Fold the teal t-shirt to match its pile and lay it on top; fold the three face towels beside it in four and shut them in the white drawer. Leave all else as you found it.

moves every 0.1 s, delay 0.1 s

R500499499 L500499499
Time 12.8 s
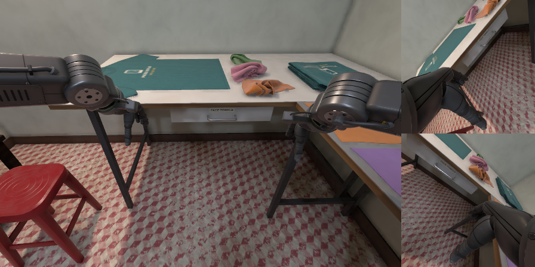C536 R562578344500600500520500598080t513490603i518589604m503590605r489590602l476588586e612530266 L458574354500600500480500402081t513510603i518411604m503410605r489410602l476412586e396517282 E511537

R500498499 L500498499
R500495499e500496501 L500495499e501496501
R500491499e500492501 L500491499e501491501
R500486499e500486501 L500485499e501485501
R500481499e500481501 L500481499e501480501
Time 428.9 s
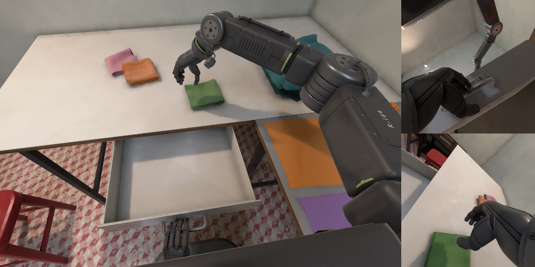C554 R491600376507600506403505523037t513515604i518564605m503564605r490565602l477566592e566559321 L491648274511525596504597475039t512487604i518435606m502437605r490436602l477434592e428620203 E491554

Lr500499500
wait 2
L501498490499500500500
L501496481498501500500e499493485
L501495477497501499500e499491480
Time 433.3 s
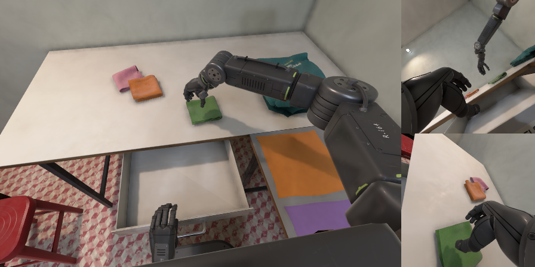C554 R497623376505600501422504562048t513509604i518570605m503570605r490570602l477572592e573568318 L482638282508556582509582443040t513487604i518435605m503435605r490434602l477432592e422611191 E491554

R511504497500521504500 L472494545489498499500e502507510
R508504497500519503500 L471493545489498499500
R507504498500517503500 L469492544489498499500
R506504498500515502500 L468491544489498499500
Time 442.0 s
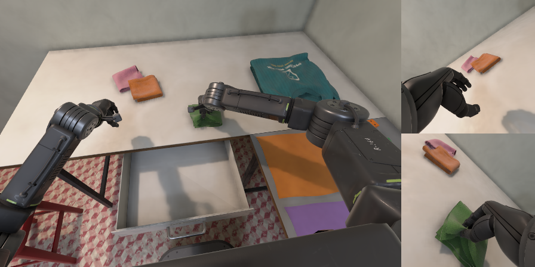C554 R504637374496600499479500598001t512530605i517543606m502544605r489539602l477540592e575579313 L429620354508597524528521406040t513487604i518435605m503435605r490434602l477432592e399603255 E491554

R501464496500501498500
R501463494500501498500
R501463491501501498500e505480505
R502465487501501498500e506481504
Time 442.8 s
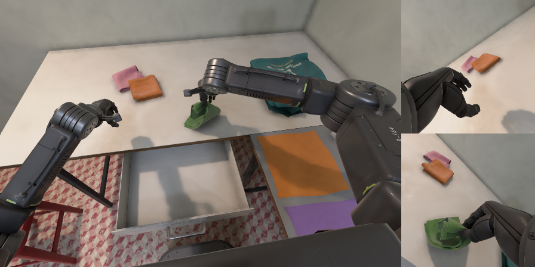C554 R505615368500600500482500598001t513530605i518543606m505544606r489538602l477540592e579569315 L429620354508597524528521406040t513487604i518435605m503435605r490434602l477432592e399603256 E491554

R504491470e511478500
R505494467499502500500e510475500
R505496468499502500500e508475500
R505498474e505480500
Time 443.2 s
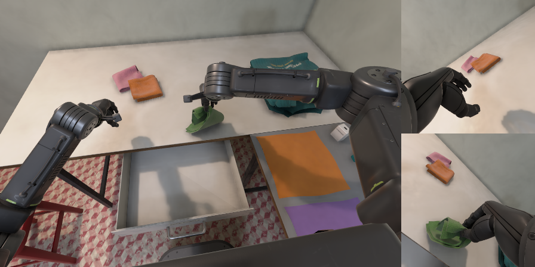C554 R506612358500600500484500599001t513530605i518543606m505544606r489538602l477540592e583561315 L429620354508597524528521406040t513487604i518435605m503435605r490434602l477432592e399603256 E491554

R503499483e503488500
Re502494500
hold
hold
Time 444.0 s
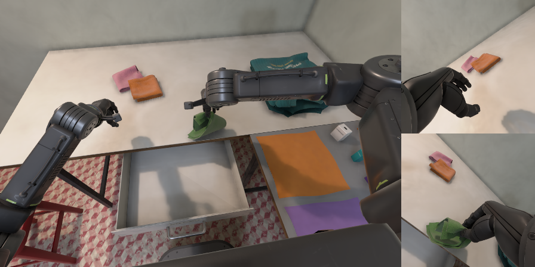C554 R507612353500600500485500599001t513530605i518543606m505544606r489538602l477540592e585556315 L429620354508597524528521406040t513487604i518435605m503435605r490434602l477432592e399603256 E491554

hold
hold
hold
hold
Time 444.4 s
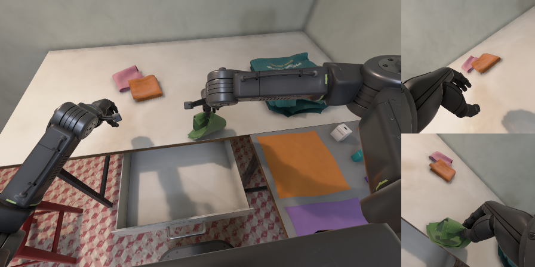C554 R507612353500600500485500599001t513530605i518543606m505544606r489538602l477540592e585556315 L429620354508597524528521406040t513487604i518435605m503435605r490434602l477432592e399603256 E491554

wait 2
R501496499
R501492499e499490501
R501489499e499487501
R501488499e498483502
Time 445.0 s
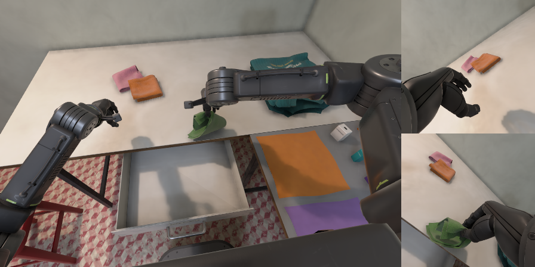C554 R507611353500600500485500599001t513530605i518543606m505544606r489538602l477540592e585555315 L429620354508597524528521406040t513487604i518435605m503435605r490434602l477432592e399603256 E491554

R500488498e497486501
R500489499501501500500e498486501
R501492499e497490501
hold
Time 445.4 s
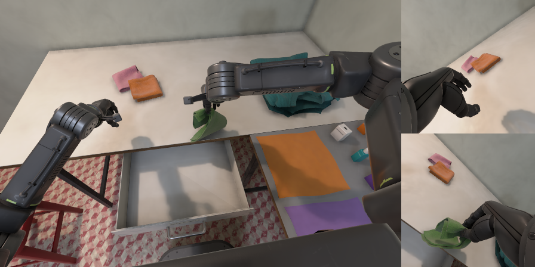C554 R507608353500600500485500599001t513530605i518543606m505544606r489538602l477540592e584550315 L429620354508597524528521406040t513487604i518435605m503435605r490434602l477432592e399603256 E491554

R501498499500500500500
hold
hold
R500499499
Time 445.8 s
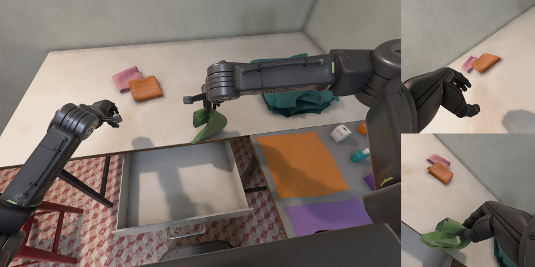C554 R507608353500600500486500599001t513530605i518543606m505544606r489538602l477540592e584549315 L429621354508597524528521406040t513487604i518435605m503435605r490434602l477432592e399604255 E491554

hold
hold
hold
R503501502500497500500
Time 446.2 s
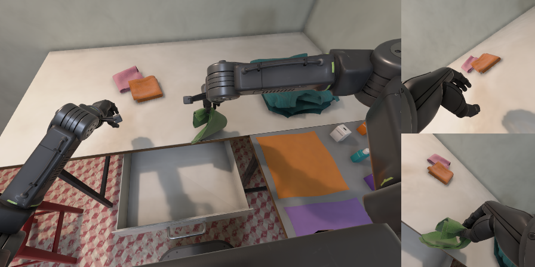C554 R507607353500600500486500599001t513530605i518543606m505544606r489538602l477540592e584549315 L429621354508597524528521406040t513487604i518435605m503435605r490434602l477432592e399604255 E491554

R507502505500495500500
R512504509500491500500
R516506512500489500500
R517506514500487500500
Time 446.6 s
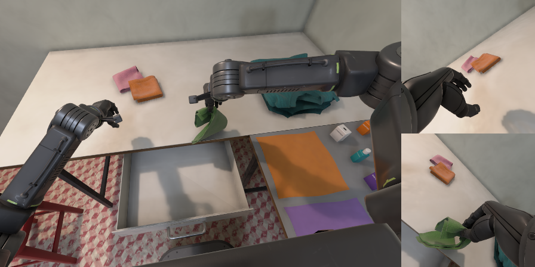C554 R509608355500600500479500598001t513530605i518543606m505544606r490538602l477540592e586549314 L429621354508597524528521406040t513487604i518435605m503435605r490434602l477432592e399604255 E491554

R518506515500487500500
R518505516500488501500
R518505516500488501500
R518504516500488500500
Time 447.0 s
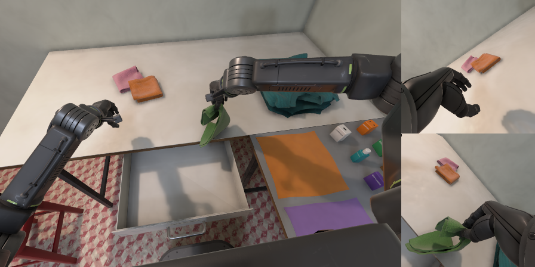C554 R515611361500600500465500594001t513530605i518543606m505544606r490538602l477540592e592550311 L429621354508597524528521406040t513487604i518435605m503435605r490434602l477432592e399604255 E491554

R518503517500489500500
R517503517501489500500
R517503517501490500500
R517503517501490500500
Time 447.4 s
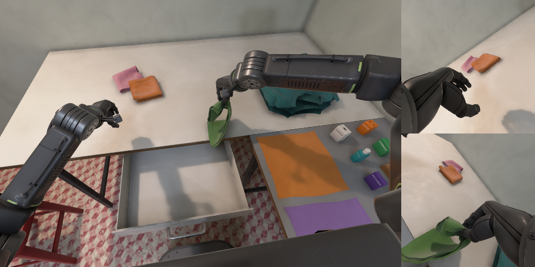C554 R521612366500600500452500588001t514530605i518543606m505544606r490538602l477540592e596551309 L429621354508597524528521406040t513487604i518435605m503435605r490434602l477432592e399604255 E491554

R517502517500490500500
R517502517500490500500
R517501517500491500500
R514501515501493500500
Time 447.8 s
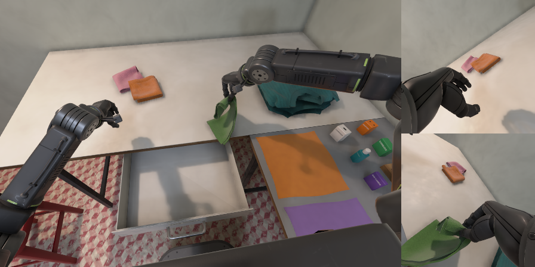C554 R527613373500600500442500582001t514530605i518543606m505544606r490538602l477540592e597551308 L429621354508597524528521406040t513487604i518435605m503435605r490434602l477432592e399604255 E491554

R511500511501495500500
R506500506
R503499502500498500500
hold
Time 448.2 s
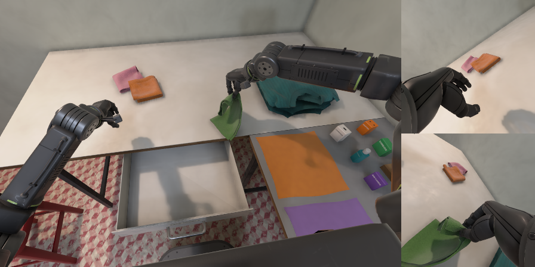C554 R530614376500600500438500578001t514530605i518543606m505544606r490538602l477540592e597552308 L429621354508597524528521406040t513487604i518435605m503435605r490434602l477432592e399604255 E491554

hold
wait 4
R499500498
hold
hold
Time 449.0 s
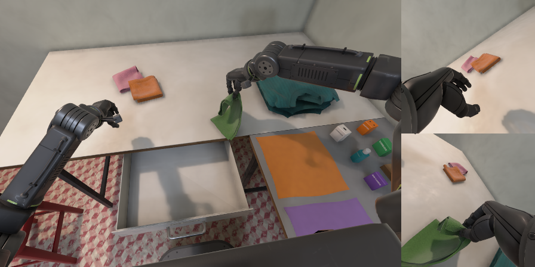C554 R530614377500600500437500578001t514530605i518543606m505544606r490538602l477540592e597552308 L429621354508597524528521406040t513487604i518435605m503435605r490434602l477432592e399604255 E491554

hold
R503501502
R507503505500499500500
R511506509500498500500
R515509511500498500500e498504501
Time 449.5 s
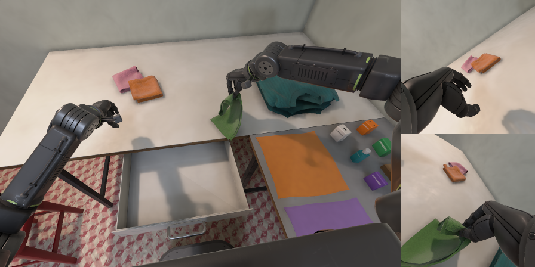C554 R531614377500600500437500578001t514530605i518543606m505544606r490538602l477540592e597553308 L429621354508597524528521406040t513487604i518435605m503435605r490434602l477432592e399604255 E491554

R516511512500497500500e496506503
R517513511500497500500e497509502
R517514509501497500500e499510500
R517515508501497500500
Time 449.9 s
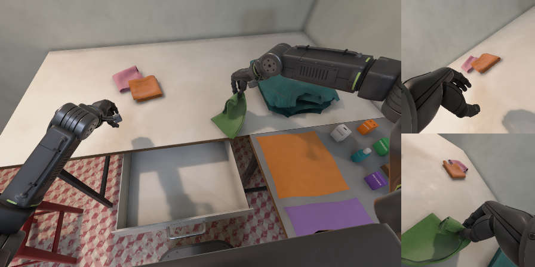C554 R536617381500600499435500576001t514530605i518543606m505544606r490538602l477540592e597554308 L429621354508597524528521406040t513487604i518435605m503435605r490434602l477432592e399604255 E491554

R516517506501496500500
R515518505500496500500
R513516503500497500500
R510513502500498500500
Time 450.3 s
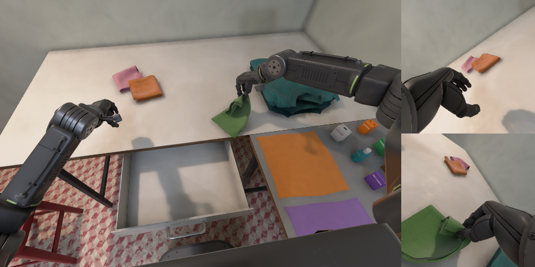C554 R541623384500600500432500573001t514530605i518543606m505544606r490538602l477540592e596558308 L429620354508597524528521406040t513487604i518435605m503435605r490434602l477432592e399604256 E491554

hold
hold
R501500499
hold
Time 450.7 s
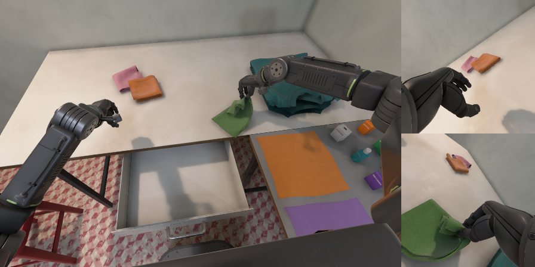C554 R544627385500600500430500572001t514530605i518543606m505544606r490538602l477540592e596560308 L429621354508597524528521406040t513487604i518435605m503435605r490434602l477432592e399604255 E491554

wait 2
R497497497502499502500
R493494496505500504500
R488491493508500507500
R485490490510501510500
